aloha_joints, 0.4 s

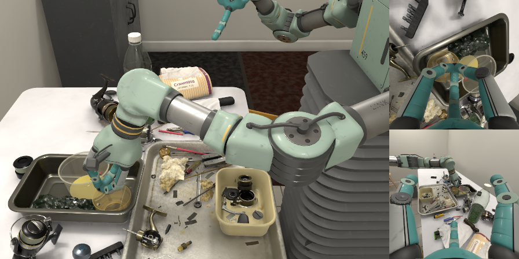R joints 31 51 -2 124 -91 63 -104, 465 -179 309, 43 90 -7, 81 -42 -41, 142, tips 0 -82 147, 71 41 147, -71 41 147. L joints 80 30 -72 64 -146 93 11, 717 253 83, 41 2 -91, 91 10 41, 1, tips 0 9 146, 7 -3 146, -7 -4 146. Torso joints 246. Camera 525 812 625, 0 -81 -59, -100 0 0
[1.392, 0.517, -1.256, 1.126, -2.542, 1.625, 0.195, 0.00, 0.000, 0.009, 0.146, 0.007, -0.003, 0.146, -0.007, -0.004, 0.146, 0.537, 0.885, -0.040, 2.164, -1.581, 1.095, -1.823, 1.00, 0.000, -0.082, 0.147, 0.071, 0.041, 0.147, -0.071, 0.041, 0.147, 0.246]

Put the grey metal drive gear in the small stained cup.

[1.364, 0.517, -1.251, 1.120, -2.547, 1.596, 0.204, 0.00, 0.000, -0.001, 0.140, -0.004, 0.005, 0.139, 0.004, 0.004, 0.139, 0.537, 0.884, -0.041, 2.164, -1.581, 1.095, -1.823, 1.00, 0.000, -0.082, 0.147, 0.071, 0.041, 0.147, -0.071, 0.041, 0.147, 0.246]
